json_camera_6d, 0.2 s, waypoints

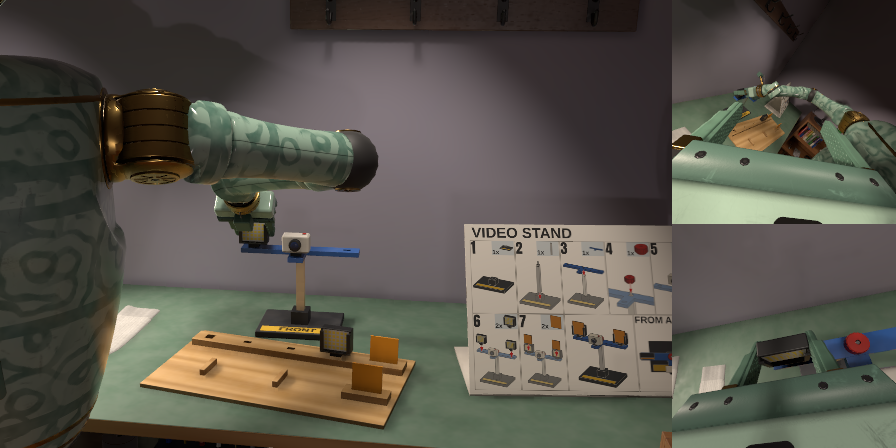R -165 11 1507, 8 46 88, 99 3 -11, 58. L -607 -195 1203, 97 4 22, 23 -13 -97, 110. Camera 626, 1 -96 -27
{"right": {"position": [-0.165, 0.011, 1.507], "rotation": [0.078, -0.887, 0.456, 0.994, 0.033, -0.105], "gripper": 0.058}, "left": {"position": [-0.607, -0.195, 1.203], "rotation": [0.012, -0.991, 0.136, 0.227, -0.130, -0.965], "gripper": 0.110}}

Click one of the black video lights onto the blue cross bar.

{"right": {"position": [-0.166, 0.011, 1.506], "rotation": [0.075, -0.891, 0.448, 0.994, 0.029, -0.107], "gripper": 0.078}, "left": {"position": [-0.607, -0.195, 1.202], "rotation": [0.013, -0.991, 0.134, 0.229, -0.128, -0.965], "gripper": 0.110}}
